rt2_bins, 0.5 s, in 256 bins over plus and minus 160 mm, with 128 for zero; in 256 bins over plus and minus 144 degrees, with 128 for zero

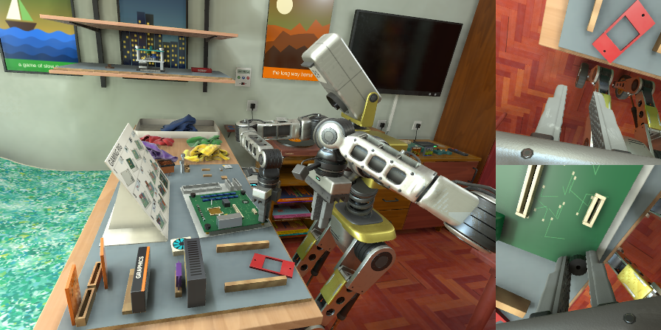R 333 34 51, 0 0 -100, -69 -72 0, 18. L 288 299 207, 0 0 -100, 6 -100 0, 26. Base. Camera 614 821 558, -24 -90 -36, -97 23 8

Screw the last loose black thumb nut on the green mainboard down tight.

0 128 128 128 128 128 71 255 128 128 128 128 128 128 196 128 128 128
